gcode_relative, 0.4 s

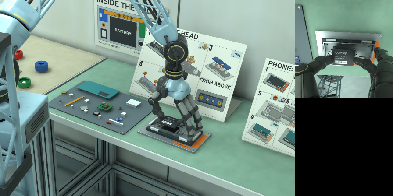R 539 -407 54, 1 0 -100, -31 -95 0, 53, tips 0 -40 163, 30 97 176, 0 37 164, -30 96 176. Camera -920 -646 975, 85 19 -49, 24 -97 3

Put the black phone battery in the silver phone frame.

G91 G1 X-0.5 Y-1.0 Z-2.0 A0.1 B0.0 C0.5 S37.6
